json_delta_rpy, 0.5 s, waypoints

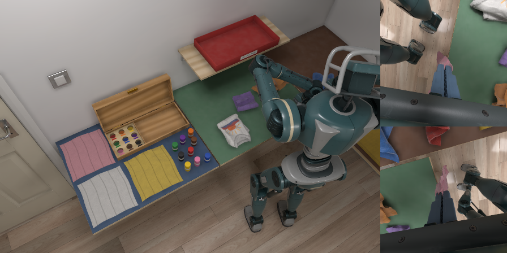R 313 -218 207, 0 1 -100, -94 -34 0, 2. L 243 -4 204, -7 20 -98, 95 33 0, 2. Base. Camera -598 735 1570, 53 -10 -84, -17 -99 2

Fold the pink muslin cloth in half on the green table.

{"right": {"position": {"x": 20.9, "y": 8.0, "z": -51.8}, "rotation": {"roll": 0.3, "pitch": 0.0, "yaw": -3.7}, "grip": 0.00}, "left": {"position": {"x": 16.7, "y": 6.6, "z": -51.7}, "rotation": {"roll": -0.3, "pitch": -0.3, "yaw": -3.9}, "grip": 0.00}, "base": {"forward": -0.1, "left": 0.1, "turn_left": 0.0}}
